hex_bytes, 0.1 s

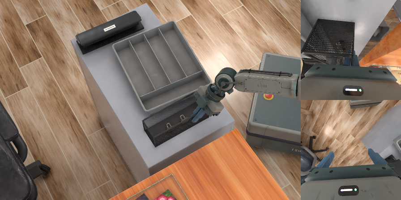R 80 1483 1630, 0 100 0, -27 0 -96, 110. L 25 1665 875, -56 77 -32, 49 0 -87, 3. Camera 1723, -7 86 50, 100 8 0

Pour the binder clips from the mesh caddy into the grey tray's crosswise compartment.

800800800800800800000800800800800800800FFF
